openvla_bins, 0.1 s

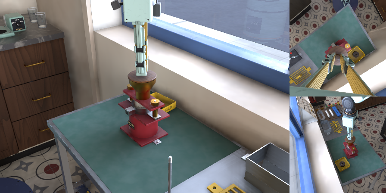R -9 -97 1017, 2 87 49, 14 -49 86, 22. Base. Camera 677, -2 -87 -49

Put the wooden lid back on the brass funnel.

128 128 128 128 128 128 0 128 128 128
